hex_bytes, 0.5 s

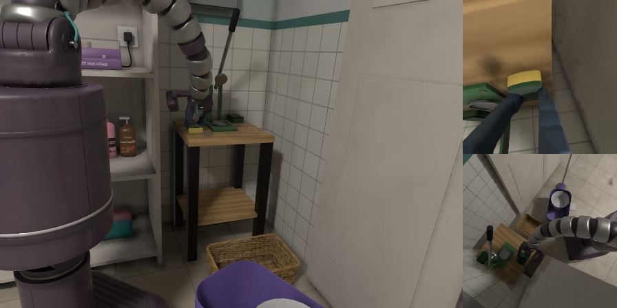R -177 310 1334, -25 75 62, -93 -1 -36, 41. Camera 938, 2 31 95, 100 -6 0

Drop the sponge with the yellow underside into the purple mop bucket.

8EC63971D801800801A76
